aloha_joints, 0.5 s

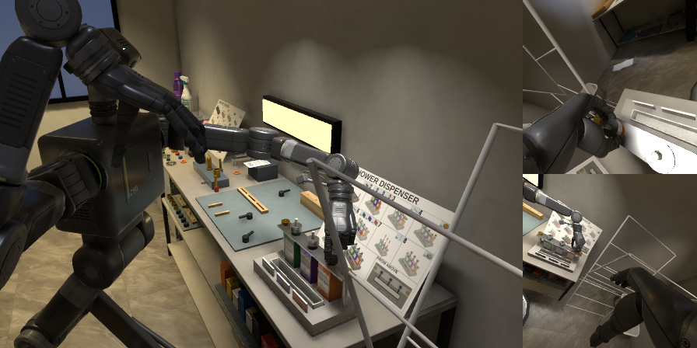R joints 110 67 -40 102 -75 116 -162, 323 -344 548, 0 0 -100, 89 45 0, 96, tips 15 -12 123, 21 106 124, 4 106 125, -13 107 122, -28 104 102. L joints 82 18 -80 57 108 -67 -57, 574 29 166, 0 1 -100, -3 100 1, 28, tips 16 -26 124, 24 -68 125, 7 -69 125, -10 -43 56, -22 -41 51. Torso joints 301. Base. Camera 596 -845 736, -21 90 -37, 98 22 -2
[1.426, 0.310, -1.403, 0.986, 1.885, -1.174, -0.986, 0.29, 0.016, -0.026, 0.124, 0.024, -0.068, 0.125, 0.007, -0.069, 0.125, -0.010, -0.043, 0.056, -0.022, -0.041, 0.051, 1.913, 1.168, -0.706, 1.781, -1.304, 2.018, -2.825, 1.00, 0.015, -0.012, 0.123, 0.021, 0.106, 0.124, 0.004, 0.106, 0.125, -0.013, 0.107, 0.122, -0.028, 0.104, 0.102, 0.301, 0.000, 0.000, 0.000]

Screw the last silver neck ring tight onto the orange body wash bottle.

[1.432, 0.177, -1.352, 0.716, 1.951, -1.406, -1.370, 0.35, 0.016, -0.023, 0.124, 0.024, -0.072, 0.125, 0.007, -0.072, 0.125, -0.011, -0.043, 0.056, -0.021, -0.041, 0.052, 1.914, 1.167, -0.706, 1.783, -1.303, 2.018, -2.822, 1.00, 0.015, -0.012, 0.123, 0.021, 0.106, 0.124, 0.004, 0.106, 0.125, -0.013, 0.107, 0.122, -0.028, 0.104, 0.102, 0.301, 0.000, 0.000, 0.000]
